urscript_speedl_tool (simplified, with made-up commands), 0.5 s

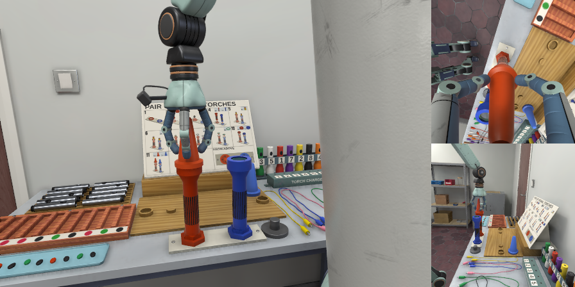R -65 122 561, 0 100 0, -3 0 100, 47, tips 0 -33 145, 27 15 146, -28 16 146. Base. Camera 351, -1 19 98, 100 3 0

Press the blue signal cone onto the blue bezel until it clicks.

speedl(in_tool([-0.001, 0.000, -0.116, 0.00, 0.00, 0.00]), a=5)
rq_move(162)
set_thumb([0.000, -0.002, 0.002])
set_index([0.000, 0.000, 0.000])
set_middle([0.000, 0.000, 0.000])
set_base([0.000, 0.000, 0.000])
